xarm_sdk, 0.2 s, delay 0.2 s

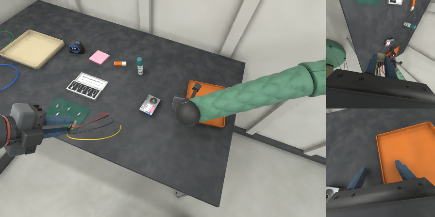R 761 -111 840, 66 -31 -69, -42 -91 0, 82. L 630 314 1034, 30 -61 -73, 53 -53 66, 22. Camera 388 125 1473, 48 -17 -86, -23 -97 6
right.set_servo_cartesian([760.9, -110.7, 840.3, -179.8, -46.3, -25.2])
right.set_gripper_position(631)
left.set_servo_cartesian([630.2, 314.5, 1034.3, 137.7, 9.7, 36.6])
left.set_gripper_position(168)

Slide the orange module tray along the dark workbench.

right.set_servo_cartesian([758.1, -108.7, 855.7, -179.7, -46.2, -25.4])
left.set_servo_cartesian([630.2, 314.3, 1034.2, 137.7, 9.8, 36.6])
left.set_gripper_position(0)
